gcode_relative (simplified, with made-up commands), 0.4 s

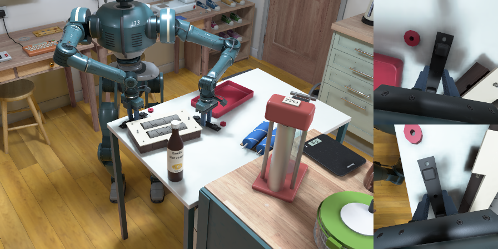R 354 54 24, 0 0 -100, 67 75 0, 31. L 376 400 23, 0 0 -100, 75 -66 0, 31. Base. Camera 1941 279 1099, -82 2 -57, 1 100 2

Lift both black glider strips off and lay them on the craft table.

T1 G91 G1 X0.3 Y-0.5 Z-9.0 A0.0 B0.0 C0.0 S0.2
T2 G91 G1 X0.4 Y0.2 Z-10.3 A0.0 B0.0 C0.0 S0.0
